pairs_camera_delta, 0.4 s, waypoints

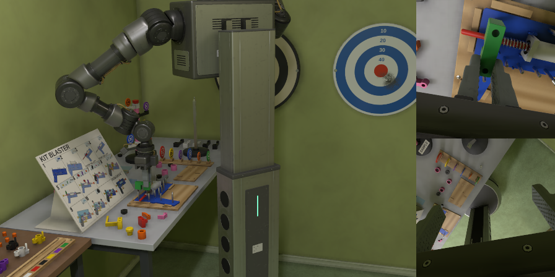R -17 -538 2362, 3 97 25, 87 -15 47, 110. L -236 173 1857, 2 97 25, 27 -25 93, 15. Base. Camera 716, -3 -97 -25

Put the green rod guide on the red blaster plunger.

R: position x=+0 y=+0 z=+1 | L: position x=+1 y=+7 z=+2 rotation rx=+0.4 ry=+0.3 rz=-0.4 grip=-6 | base forward=+0 left=+0 turn_left=+0.0
